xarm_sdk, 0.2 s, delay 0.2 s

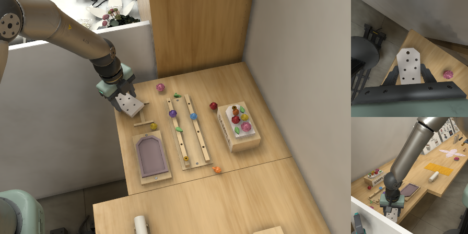R 399 -373 826, -2 -14 -99, 58 -81 10, 58. Camera -297 -404 1684, 56 -11 -82, -23 -97 -4
arm.set_servo_cartesian([398.8, -373.2, 825.6, 174.1, 5.4, 34.8])
arm.set_gripper_position(445)

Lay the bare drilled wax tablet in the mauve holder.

arm.set_servo_cartesian([377.6, -377.2, 865.7, 174.5, 4.9, 32.1])
arm.set_gripper_position(350)
